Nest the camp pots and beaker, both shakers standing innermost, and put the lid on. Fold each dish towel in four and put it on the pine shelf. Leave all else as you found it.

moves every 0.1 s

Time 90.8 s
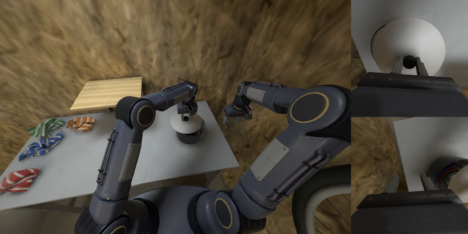C547 R580628358501600500401501490059e574535288 L518637371500600500400500490033e472558311 E495548

L526504509
L519509507
L510510504
L503508501
L500504499
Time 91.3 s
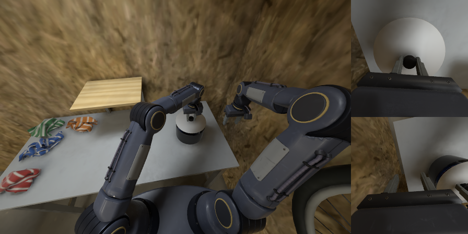C547 R580628358501600500401501490059e573535288 L526642375500600500400500490033e479566314 E495548

L499501499
L499499499
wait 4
L498498498
hold
hold
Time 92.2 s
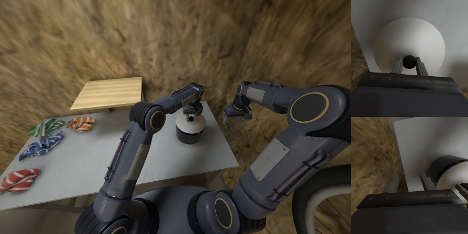C547 R580628358501600500401501490059e573535288 L526642375500600500400500490033e479566314 E495548

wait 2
L499501499
L499502499
L499504499
L499503498
L499503498
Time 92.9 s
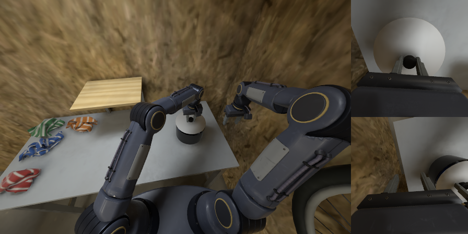C547 R580628358501600500401501490059e573535288 L526644375500600500400500490033e479567314 E495548

L499503499
L499503499
L499503499
L499503499
L499504499
